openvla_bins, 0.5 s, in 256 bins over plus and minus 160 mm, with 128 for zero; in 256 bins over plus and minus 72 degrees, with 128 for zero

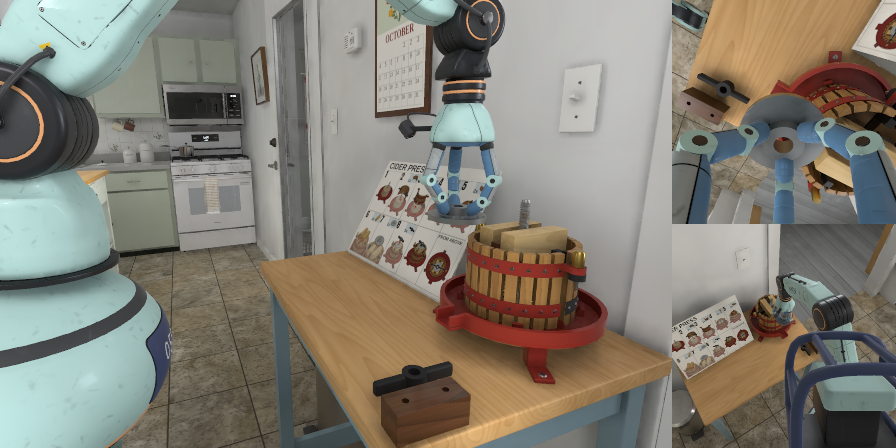R 185 -29 607, 1 97 23, 93 -9 36, 29, tips 0 -23 145, 19 11 144, -19 12 145. Base. Camera 351, -2 -97 -22

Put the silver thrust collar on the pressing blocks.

200 94 145 128 128 128 25 128 128 128 128 128 128 128 128 128 128 128 128
